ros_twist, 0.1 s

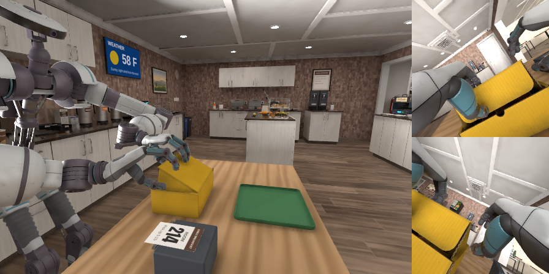R 739 -137 149, 79 32 -52, 49 18 85, 57, tips 22 20 153, 29 97 154, 6 97 154. L 697 37 130, 62 2 -78, -78 -3 -62, 53, tips 21 -21 154, 30 -94 154, 6 -94 155. Base. Camera 1016 -677 379, -27 95 -19, 96 27 0

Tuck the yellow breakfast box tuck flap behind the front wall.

right_twist: {linear: {x: -0.008, y: -0.006, z: 0.003}, angular: {x: 0.00, y: 0.00, z: 0.00}}
right_gripper: {position: 0.058}
right_thumb: {thumb_x: 0.000, thumb_y: 0.000, thumb_z: 0.000}
right_index: {index_x: 0.000, index_y: 0.000, index_z: 0.000}
right_middle: {middle_x: 0.000, middle_y: 0.000, middle_z: 0.000}
left_twist: {linear: {x: 0.004, y: -0.001, z: -0.005}, angular: {x: 0.03, y: -0.06, z: 0.00}}
left_gripper: {position: 0.052}
left_thumb: {thumb_x: 0.000, thumb_y: 0.000, thumb_z: 0.000}
left_index: {index_x: 0.000, index_y: 0.000, index_z: 0.000}
left_middle: {middle_x: 0.000, middle_y: 0.000, middle_z: 0.000}
cmd_vel: {linear: {x: 0.000, y: 0.000}, angular: {z: 0.00}}
